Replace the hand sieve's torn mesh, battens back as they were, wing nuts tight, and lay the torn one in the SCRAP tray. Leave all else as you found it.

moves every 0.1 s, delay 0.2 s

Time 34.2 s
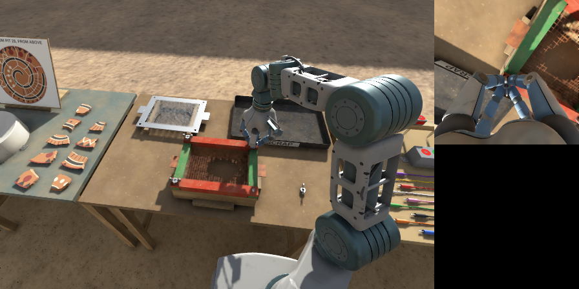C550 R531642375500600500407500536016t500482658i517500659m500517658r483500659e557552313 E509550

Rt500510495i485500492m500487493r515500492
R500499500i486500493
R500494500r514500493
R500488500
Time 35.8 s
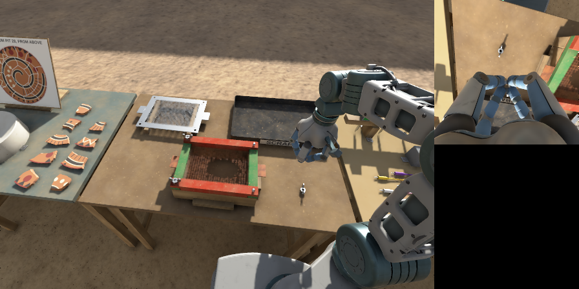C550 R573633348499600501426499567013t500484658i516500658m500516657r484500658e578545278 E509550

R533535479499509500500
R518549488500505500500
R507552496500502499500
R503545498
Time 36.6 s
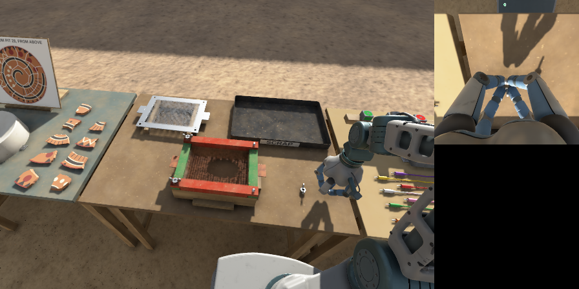C550 R591660336500600500438500578013t500484658i516500658m500516657r484500658e584547283 E509550

R500505500
R500502500
hold
hold
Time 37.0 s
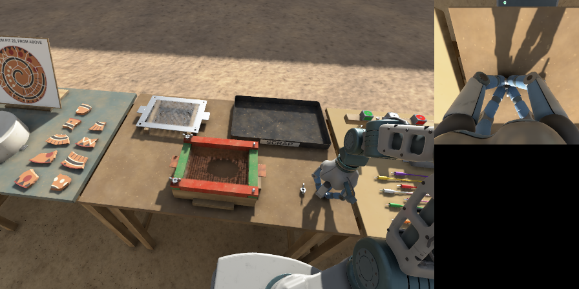C550 R591665337500600500438500578013t500484658i516500658m500516657r484500658e584548287 E509550

Rt500504498i493500497m500494497r507500497
R500501500t500501500i501500500m500501500r501500500
Rt500498500i502500500m500502500r498500500
R500502500t500496500i504500500m500504500r496500500
Rt500489499i510500499m500510499r489500499
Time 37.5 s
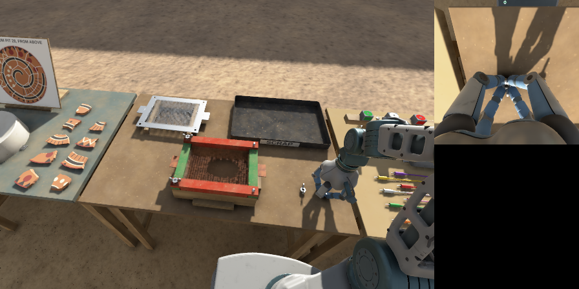C550 R591665337500600500438500578015t500484658i517500658m500517658r484500658e584548287 E509550

Rt500488499i512500499m500511499r488500499
Rt500489500i512500500m500511500r488500500
Rt500493500i509500500m500508500r491500500
R500498500t500488500i514500500m500513500r486500500
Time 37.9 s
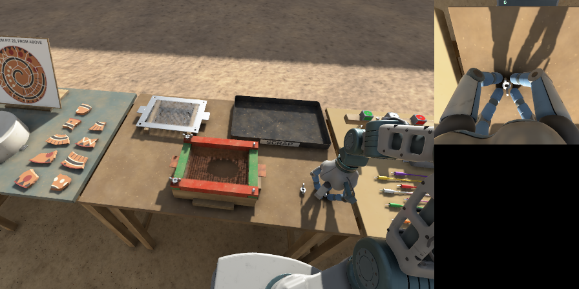C550 R591665337500600500438500578033t500474657i525500657m500526657r475500657e584548287 E509550

R500484500t500482499i519500499m500519499r481500499
R500466500t500490500i511500500m500510500r489500500
R500450500t500498501i502500501m500503501r498500501
R498443501t500504501m500497501
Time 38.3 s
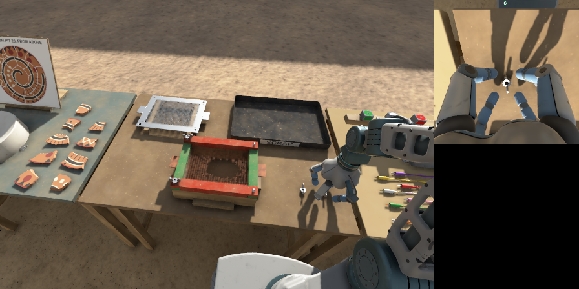C550 R591661337500600500438500578064t500458656i541500656m500541657r459500657e584548285 E509550

R489445505499499500500
R477453509499497500500i498500500m500498500r502500500
R461472515499495500500
R448489519499493501500
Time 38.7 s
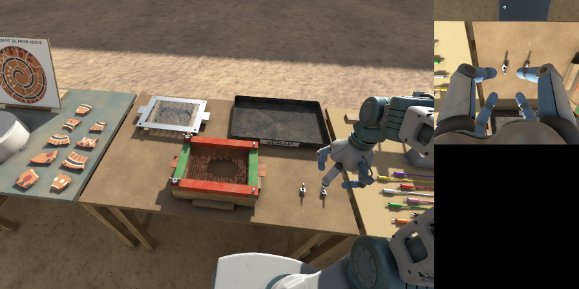C550 R588638338500600500437500578061t500460657i540500658m500540657r460500658e581545272 E509550

R442499522499493501500
R441500522500493500500
R441500521500492500500
R442500521500492501500
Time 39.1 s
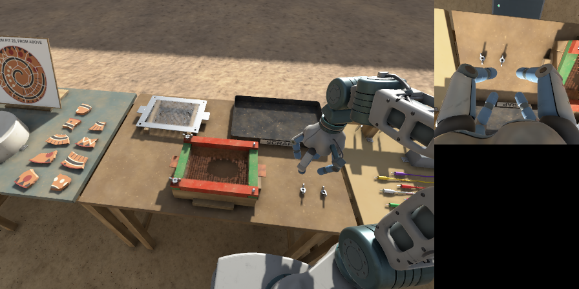C550 R566633346500600500430500572061t500460657i540500657m500540657r460500658e577545277 E509550

R442500522500493501500
R442500522501493500500
R442500522501493500500
R443499522500493501500e472507532
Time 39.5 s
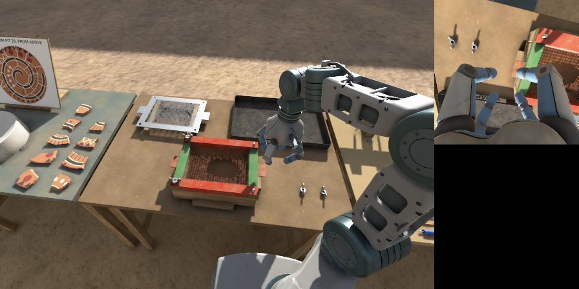C550 R541633355500600499423501564061t500460657i540500657m500540657r460500658e569546290 E509550

R443499522500493501500e470509532
R443500521500493501500
R442500521501493501500
R442500522501492500500
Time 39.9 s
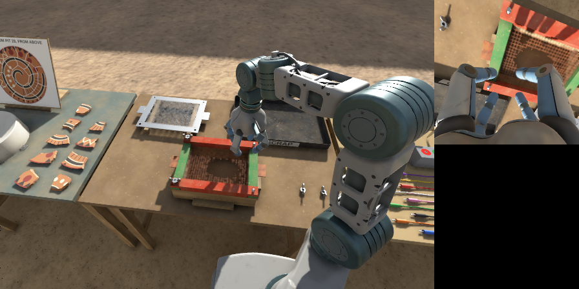C550 R517633364500600499417501555061t500460657i540500657m500540657r460500658e556548304 E509550

R443500522501492500500
R443500522501493501500
R445500520501494501500
R449500519501494500500
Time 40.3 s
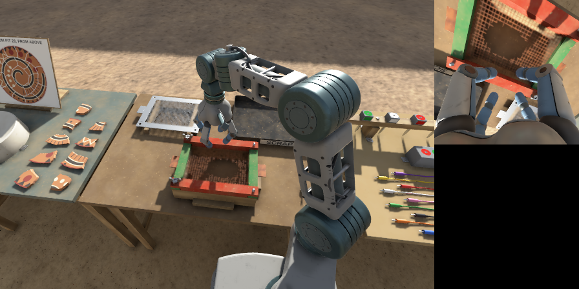C550 R492633373501600499411501545061t500460657i540500657m500540657r460500658e538554317 E509550

R457500516501494500500
R468500512500496501500
R483500507500498501500
hold
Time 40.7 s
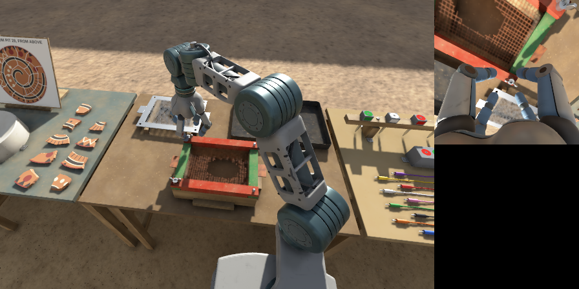C550 R472633381501600500407501538061t500460657i540500657m500540657r460500658e521561326 E509550

hold
R501499500
hold
hold
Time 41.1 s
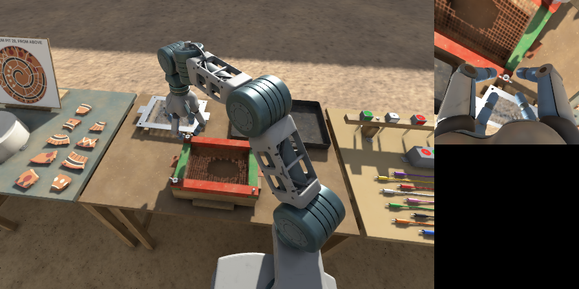C550 R469633382500600499407500537061t500460657i540500657m500540657r460500658e517563328 E509550

hold
R501504483
R501508467
R501509462501500500500
R501512470
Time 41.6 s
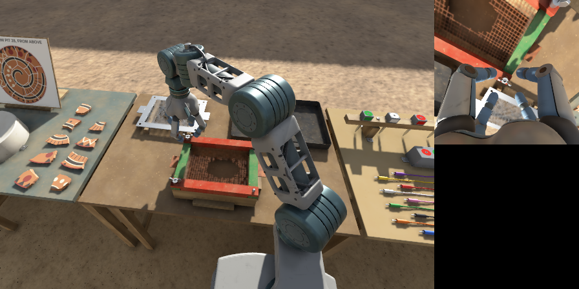C550 R469634377500600499407500537061t500460657i540500657m500540657r460500658e518562326 E509550

R501517483e506500493
R502519496
R505513514
R507505527
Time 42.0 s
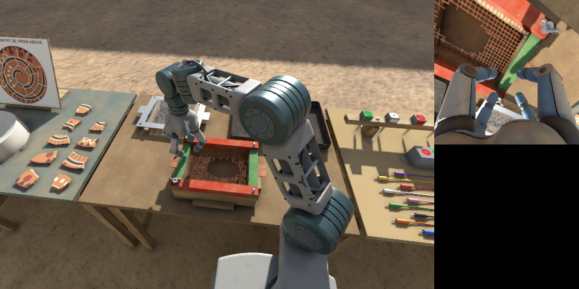C550 R470641367500600501407500537061t500460657i540500657m500540657r460500658e522559320 E509550

R500501529
R490500523r497500501
R478500510r496500501
R472500498
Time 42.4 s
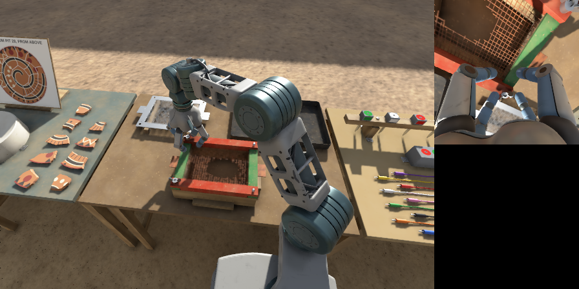C550 R469642378500600500407500537061t500460657i540500657m500540657r463500657e518563326 E509550

R475499487
R482499479
R496499476
R509500479r505500499
